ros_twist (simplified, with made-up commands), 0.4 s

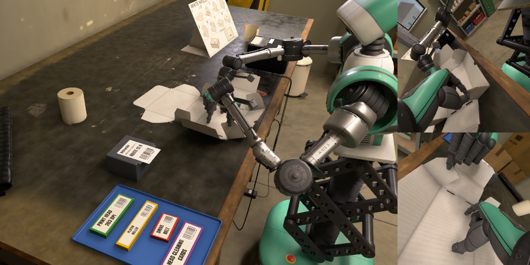R 527 58 16, 0 0 -100, 27 96 0, 55, tips 14 -1 125, 14 95 125, 6 44 71, -10 41 63, -22 40 57. L 435 176 84, 5 -9 -99, 9 99 -8, 0, tips 17 -40 124, 17 -51 125, 6 -45 63, -10 -42 56, -22 -42 51. Base. Camera 205 1149 748, 27 -76 -59, -93 -37 5

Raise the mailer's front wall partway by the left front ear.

right_twist: {linear: {x: 0.000, y: 0.001, z: 0.000}, angular: {x: 0.00, y: 0.00, z: 0.00}}
right_gripper: {position: 0.056}
right_thumb: {thumb_x: 0.000, thumb_y: 0.000, thumb_z: 0.000}
right_index: {index_x: -0.001, index_y: 0.003, index_z: -0.002}
right_middle: {middle_x: 0.000, middle_y: 0.000, middle_z: 0.004}
right_ring: {ring_x: 0.000, ring_y: -0.003, ring_z: 0.004}
right_little: {little_x: 0.001, little_y: 0.000, little_z: 0.004}
left_twist: {linear: {x: 0.073, y: -0.013, z: -0.022}, angular: {x: 0.00, y: -0.08, z: 0.00}}
left_gripper: {position: 0.000}
left_thumb: {thumb_x: 0.000, thumb_y: 0.000, thumb_z: 0.000}
left_index: {index_x: 0.000, index_y: 0.000, index_z: 0.000}
left_middle: {middle_x: 0.000, middle_y: 0.000, middle_z: 0.000}
left_ring: {ring_x: 0.000, ring_y: 0.000, ring_z: 0.000}
left_little: {little_x: 0.000, little_y: 0.000, little_z: 0.000}
cmd_vel: {linear: {x: 0.000, y: 0.000}, angular: {z: 0.000}}
